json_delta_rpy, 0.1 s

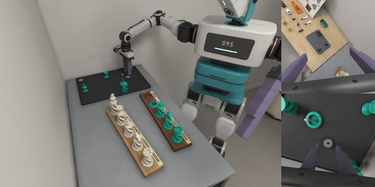R 155 -600 861, 0 0 -100, -41 -91 0, 45. L 701 186 1220, 55 -14 -82, 38 -83 40, 128. Camera 1008 80 1506, -65 -44 -62, -55 84 -1

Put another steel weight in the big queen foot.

{"right": {"position": {"x": 0.7, "y": -0.3, "z": -5.9}}}
